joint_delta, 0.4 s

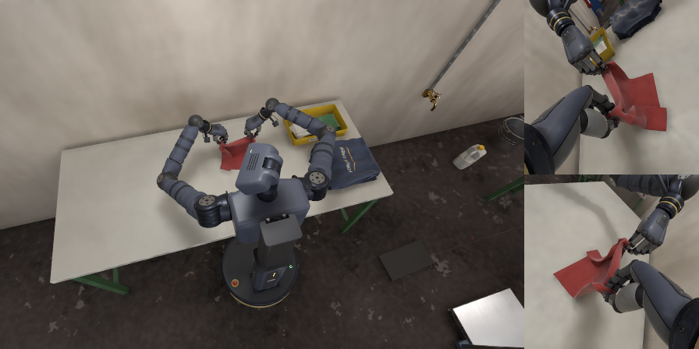R joints 79 36 -76 86 108 -71 -48, 543 -85 954, 0 0 -100, -5 100 0, 3, tips 19 41 122, 21 59 125, 4 60 124, -13 56 122, -28 57 109. L joints 60 33 -47 92 86 -84 -34, 542 99 955, 0 0 -100, -14 99 0, 1, tips 17 -41 123, 21 -60 126, 4 -56 124, -12 -53 121, -27 -55 109. Torso joints 660. Base. Camera -368 184 2170, 47 -18 -87, -28 -96 5

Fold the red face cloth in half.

R500495493486502504489497t498510496i499492497m500497499r500501500l500500500 L498496498487496504488499t500489496i499511496m500500500r500499500 T499 B500500500
